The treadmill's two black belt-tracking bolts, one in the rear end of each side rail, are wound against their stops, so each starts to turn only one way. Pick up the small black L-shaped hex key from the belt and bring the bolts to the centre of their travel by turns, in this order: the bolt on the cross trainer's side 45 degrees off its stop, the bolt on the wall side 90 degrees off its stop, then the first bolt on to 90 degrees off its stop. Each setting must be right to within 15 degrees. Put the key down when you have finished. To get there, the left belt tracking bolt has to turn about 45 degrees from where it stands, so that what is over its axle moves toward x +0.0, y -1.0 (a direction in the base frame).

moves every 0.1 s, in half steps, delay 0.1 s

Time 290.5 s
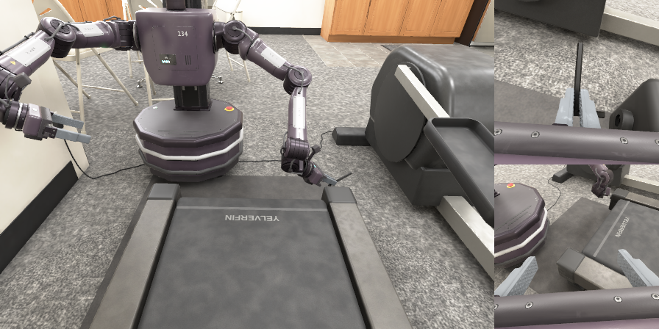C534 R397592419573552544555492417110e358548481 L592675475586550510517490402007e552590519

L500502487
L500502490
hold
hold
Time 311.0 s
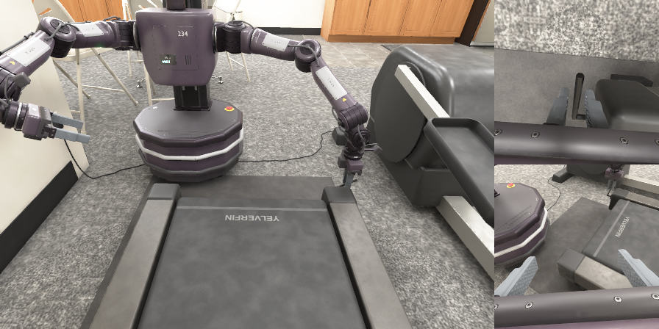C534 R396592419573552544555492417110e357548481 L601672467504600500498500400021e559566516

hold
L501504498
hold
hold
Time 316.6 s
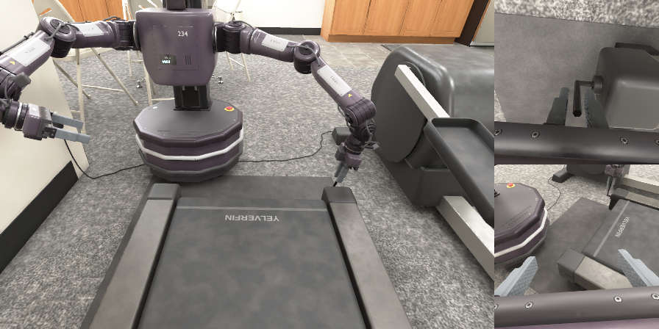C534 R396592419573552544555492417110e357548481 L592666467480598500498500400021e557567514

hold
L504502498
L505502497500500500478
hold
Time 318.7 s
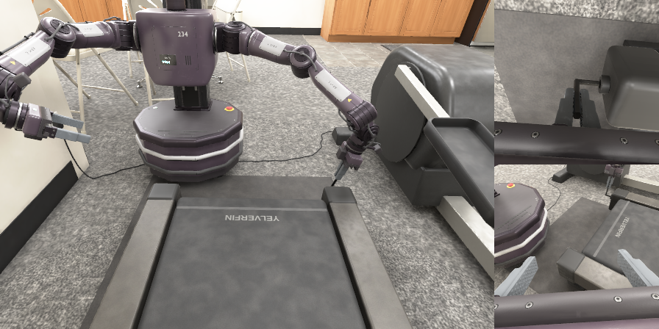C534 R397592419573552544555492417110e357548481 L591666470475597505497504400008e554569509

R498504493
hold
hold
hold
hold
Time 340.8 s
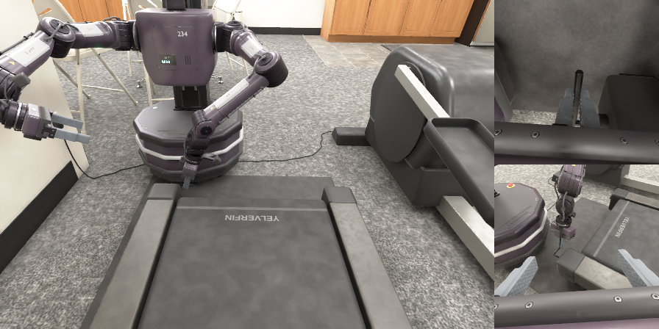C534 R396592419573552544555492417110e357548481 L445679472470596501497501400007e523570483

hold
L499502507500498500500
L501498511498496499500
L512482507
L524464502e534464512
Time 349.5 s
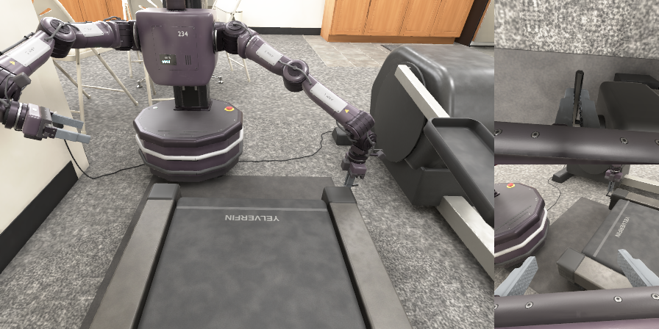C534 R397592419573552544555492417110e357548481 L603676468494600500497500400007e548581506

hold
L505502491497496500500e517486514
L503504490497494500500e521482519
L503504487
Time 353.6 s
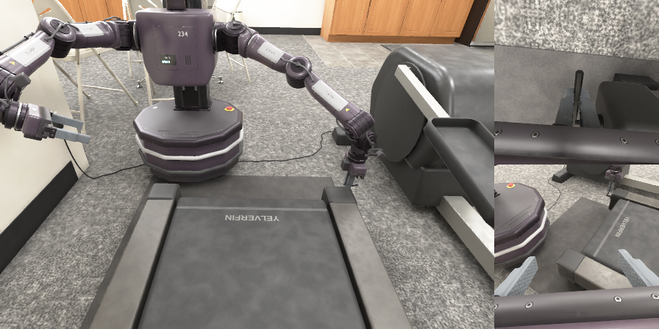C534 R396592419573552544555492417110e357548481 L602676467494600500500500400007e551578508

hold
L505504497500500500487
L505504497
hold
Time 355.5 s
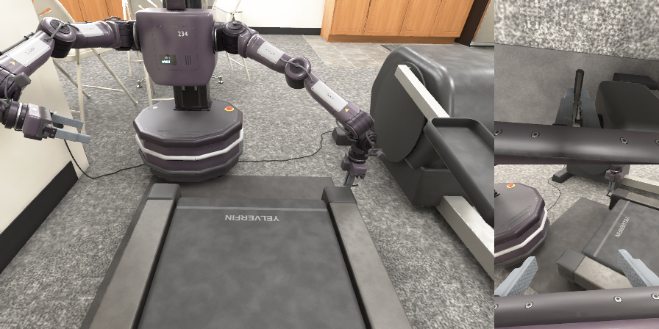C534 R396592419573552544555492417110e357548481 L602676467493600500500500400007e550579508

L507502485498500499500
L508504483497496500500
L507506485494492501500
L507508488496496499500
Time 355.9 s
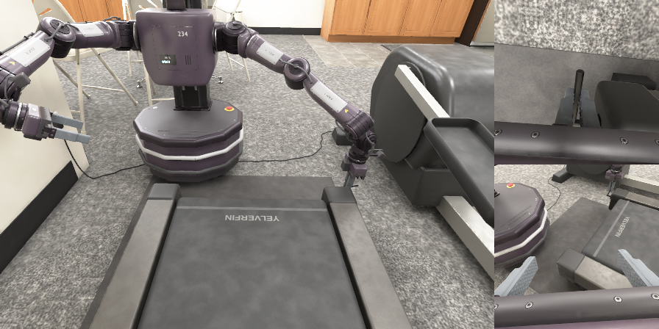C534 R396592419573552544555492417110e357548481 L602676467493600499501499400007e549579507

L507508488500500500500
L507506488498498499500
L507504488497494498500
L506504492498496499500e517484514
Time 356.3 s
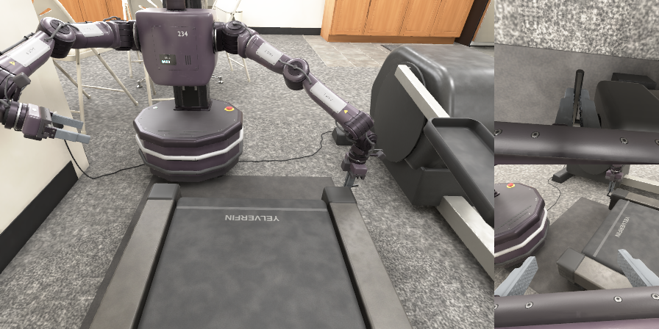C534 R396592419573552544555492417110e357548481 L602676467493600499500499400007e549580506

L507504495500500500500e516484512
L508504496500502500500e511488509
Le509490507
L507504495
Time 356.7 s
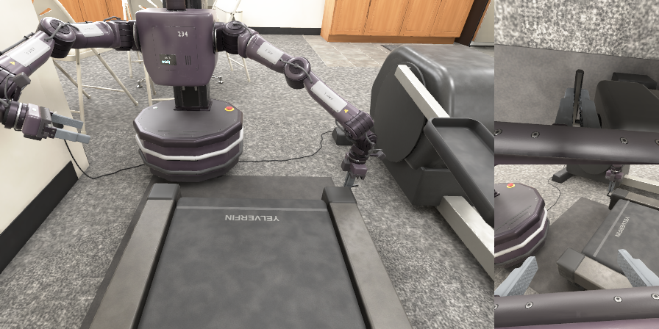C534 R396592419573552544555492417110e357548481 L602676467493600500499500400007e550579507

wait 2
L504500495500498497500
L502496497501498496500
L498490499502500491500
L496484499501500486500
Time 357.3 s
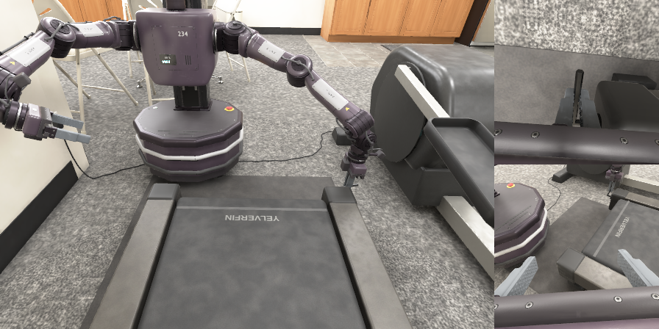C534 R397592419573552544555492417110e357548481 L602676467495600500500500400007e551577509

L493478499499500479500
L490470500498500473500
L487466500500498472500
L484468500498498473500
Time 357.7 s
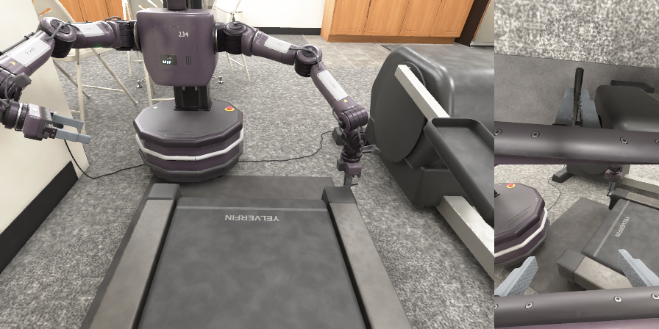C534 R397592419573552544555492417110e357548481 L602674467513599500499500400007e560569521

L483470499500498474500
L482472501500498474500
L482474501498500473500
L480476499500500472500
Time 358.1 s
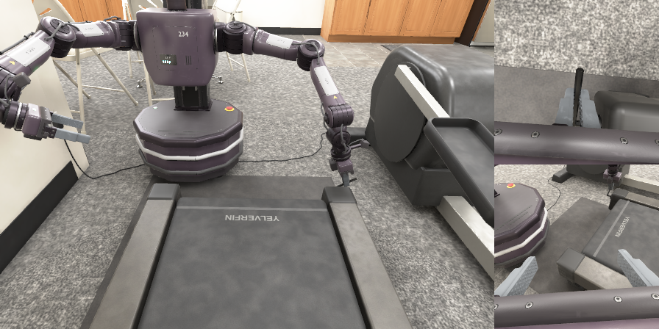C534 R396592419573552544555492417110e357548481 L601671467535594499499500400007e563566526

L479476501501498473500
L477478500500498474500
L476480501498500473500
L474480500500500472500
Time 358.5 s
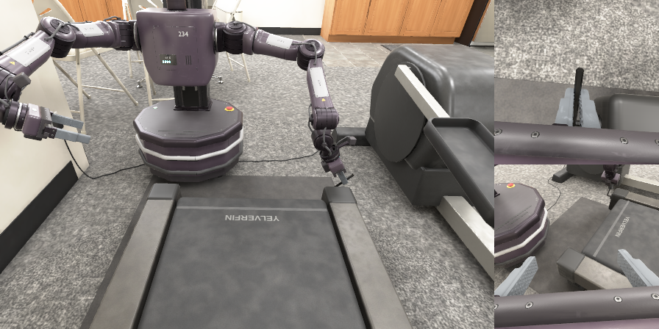C534 R397592419573552544555492417110e357548481 L599668467555583499499499400007e563567526

L474482500500498477500
L477486500501498483500
L480488499499500492500
hold
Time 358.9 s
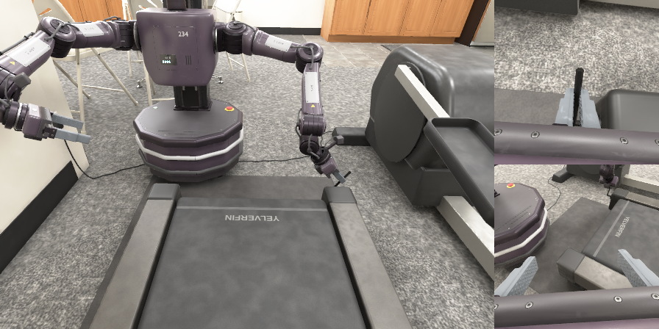C534 R397592419573552544555492417110e357548481 L597666467570571499499500400007e561569522

hold
L494496501500498503500
L502502501501500506500
L502502501505500504500
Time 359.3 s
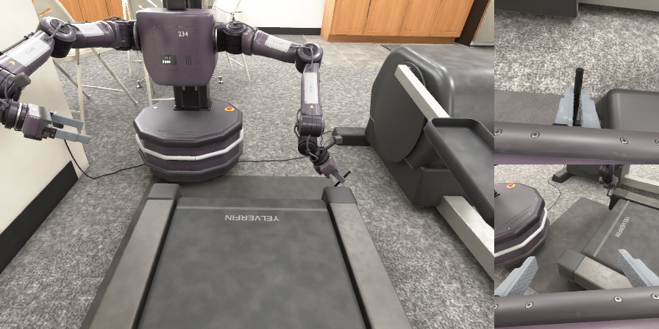C534 R396592419573552544555492417110e357548481 L597666467570571498498499400007e561569522

L502500501510502503500
R499504494 L499502502
L499502504
L499502507
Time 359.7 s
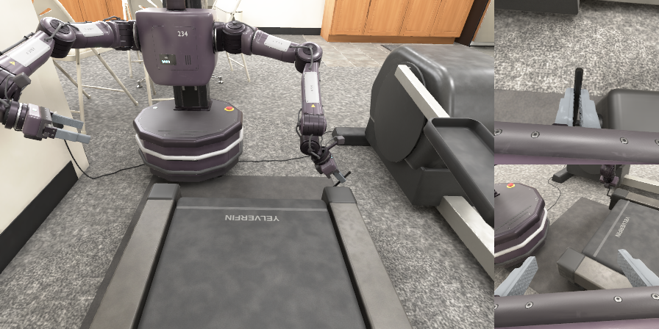C534 R396592419573552544555492417110e357548481 L597666467569573500498502400007e561569522

L500502510
L500502513
L500502510
R499504492 L501502506497500500500
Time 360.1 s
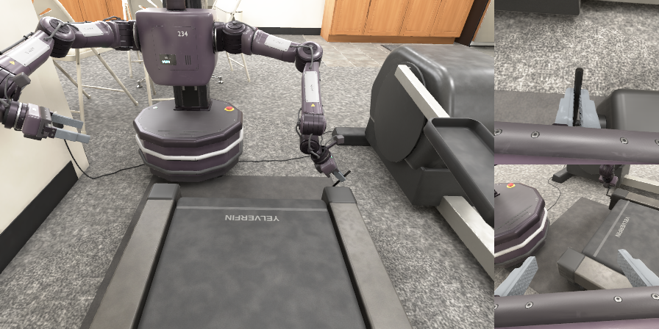C534 R396592419573552544555492417110e357548481 L597666469569573501497503400007e561569523

L502502504496498499500
hold
hold
hold
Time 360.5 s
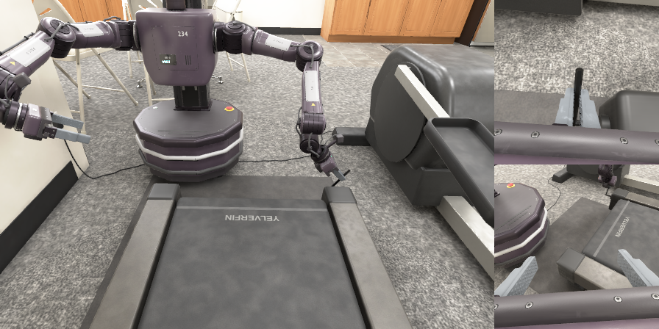C534 R396592419573552544555492417110e357548481 L597666470569572500498502400007e562568524

hold
hold
L498502499
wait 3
L499500504497500500500
L497498510494500501500
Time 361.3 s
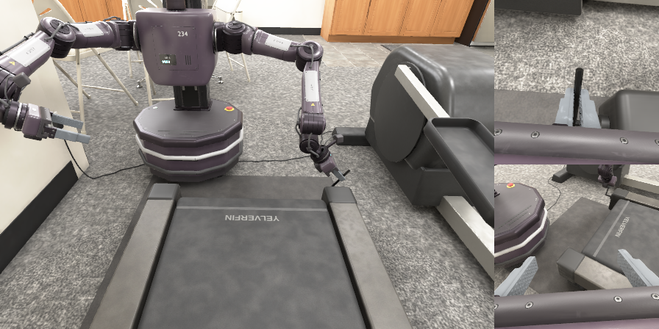C534 R396592419573552544555492417110e357548481 L597666470569573500498501400007e562569524

L493482509496500502500
L486462504501500506500
L480440502501498508500
L472430500500498513500
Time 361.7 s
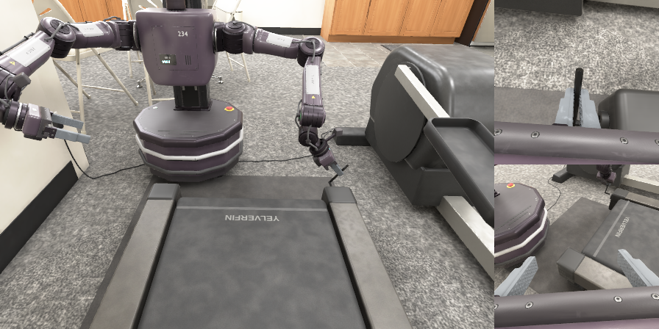C534 R396592419573552544555492417110e357548481 L595660471566575498498499400007e564566529

L466440491501500518500
L461460482503500522500
L455484469502500527500
L453502463501500531500
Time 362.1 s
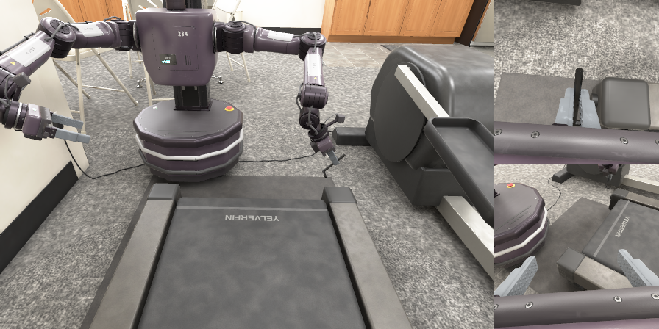C534 R396592419573552544555492417110e357548481 L587648469554584498499499400007e565562533

L451510459501500534500
L451512459501500534500
L451510459502500532500
L450508457502500532500
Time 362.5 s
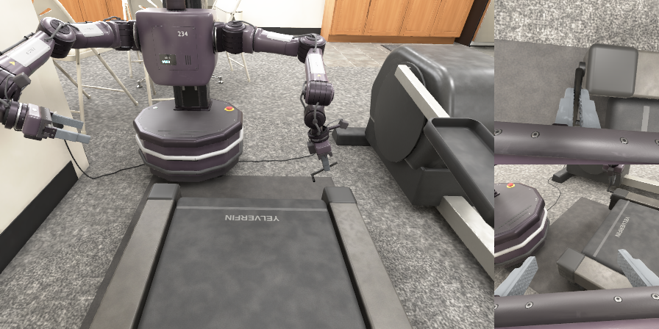C534 R396592419573552544555492417110e357548481 L576650460531595499499499400007e564562528

L448508456499500533500
L448510456501500531500
L443510450500500528500e486496463
L435508443500500523500
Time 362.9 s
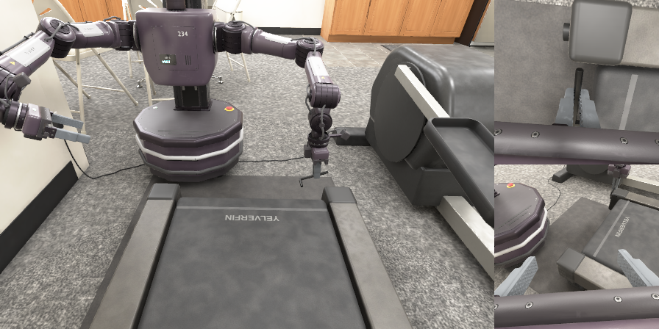C534 R396592419573552544555492417110e357548481 L564651450507600500499500400007e561564520

L427506437501500518500e473494450
L424510435500500516500e468488444
L422510431499500514500e463486447
L426510433500498513500e458494446
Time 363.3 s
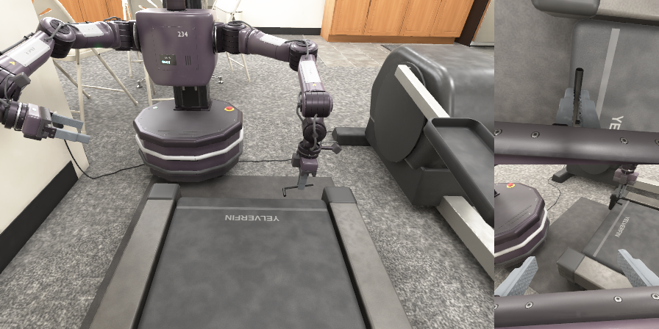C534 R396592419573552544555492417110e357548481 L548653436493600500499500400007e553564506

L438520440501500511500e455502451
L456532450501500508500
L476538463499500504500
L495540478
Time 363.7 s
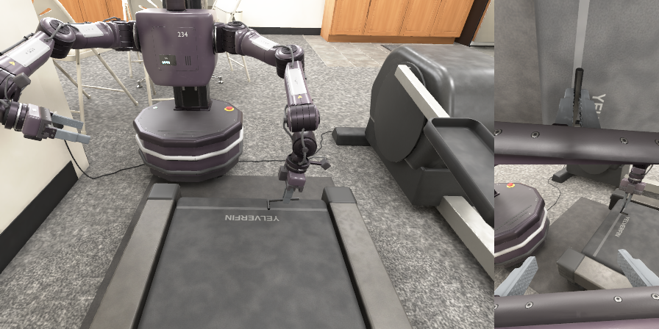C534 R396592419573552544555492417110e357548481 L535657424485599500499500400007e539566492

L503532487
L503524492
L502520494
L501520496
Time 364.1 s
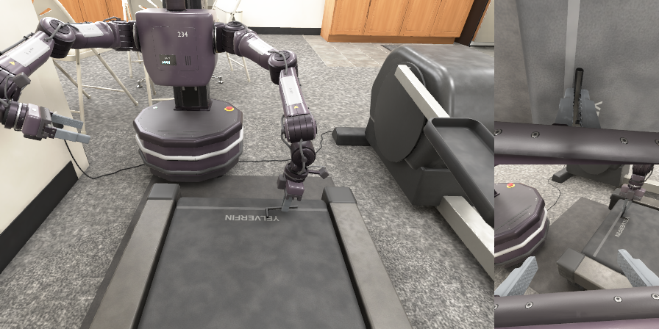C534 R396592419573552544555492417110e357548481 L535663422485599499499499400007e534570489

hold
hold
hold
L501504496500500500521
hold
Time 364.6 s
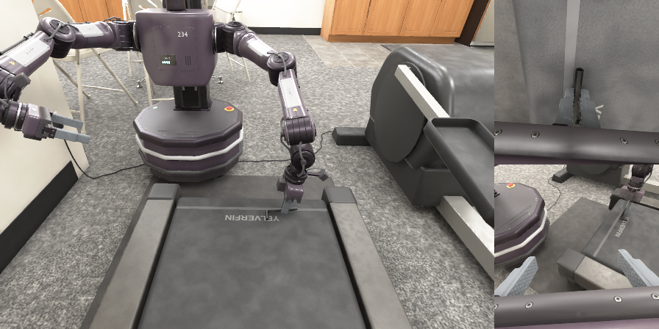C534 R396592419573552544555492417110e357548481 L535665422485599499499499400007e533571489

hold
hold
hold
hold
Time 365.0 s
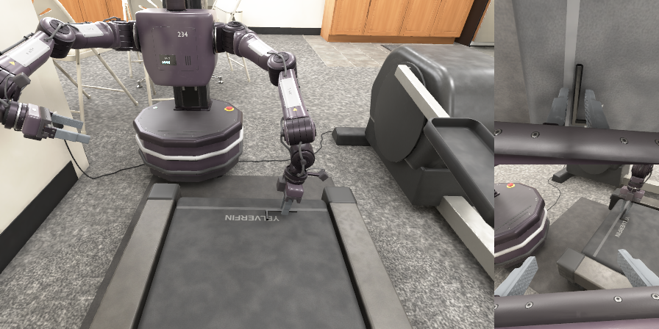C534 R396592419573552544555492417110e357548481 L535665422485599499499499400028e533571489

L502496497
L502478497
L502460501
L500448510
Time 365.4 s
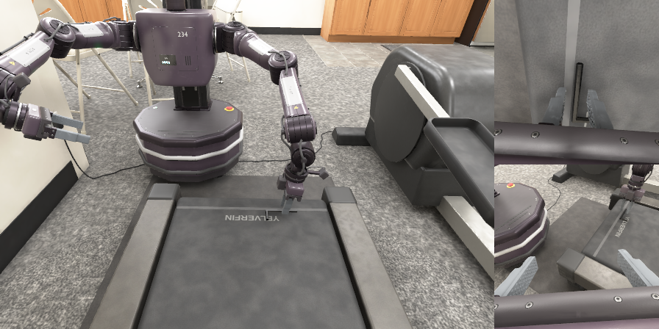C534 R396592419573552544555492417110e357548481 L535662422485599499499499400028e535569489

L495438522
L489432533e564444551
L487436538e557436553
L487444538e544444550
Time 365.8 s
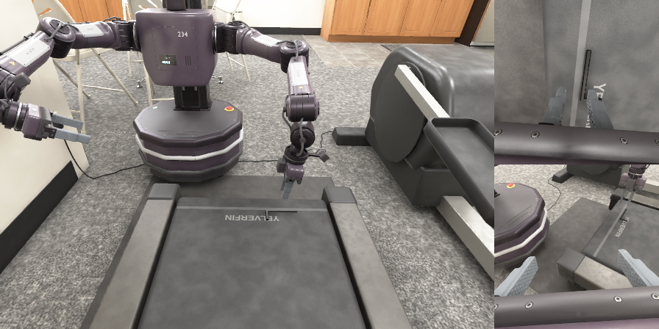C534 R396592419573552544555492417110e357548481 L534648427485599499499499400028e545561497

L489458530e532458541
L492470519e520466529
L494482513e515478522
L499492504502500501500e512484517
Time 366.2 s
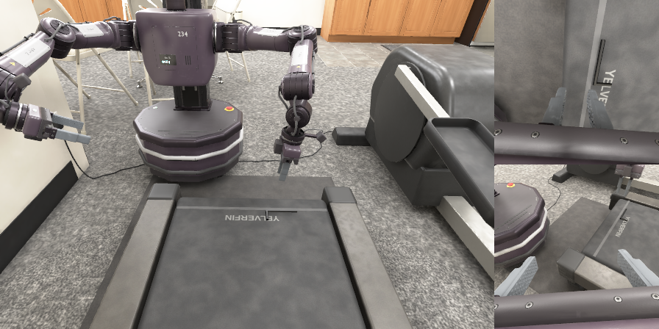C534 R396593419573552544555492417110e357548481 L532638434485599499499499400028e551552503

L500504500
hold
hold
hold
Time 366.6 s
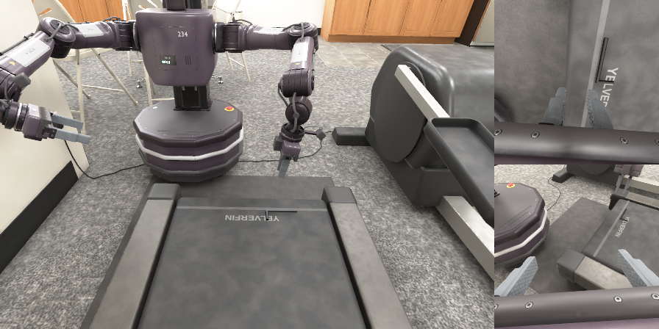C534 R396592419573552544555492417110e357548481 L531636435484599500499500400028e551550504

hold
hold
hold
hold
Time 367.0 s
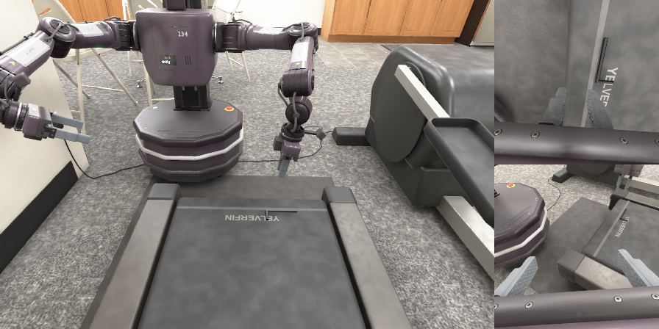C534 R396592419573552544555492417110e357548481 L531636435484599500499500400028e551550504

hold
hold
hold
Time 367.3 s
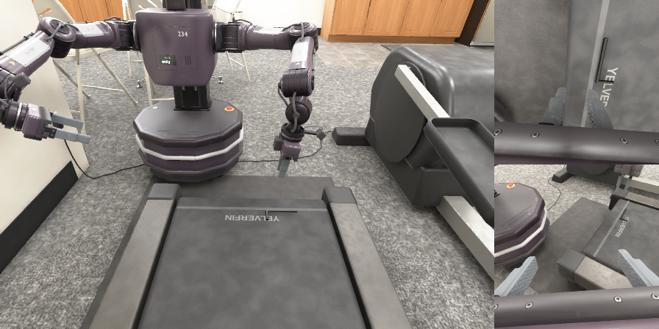C534 R396592419573552544555492417110e357548481 L531636435484599500499500400028e551550504

hold
hold
hold
hold
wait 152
done
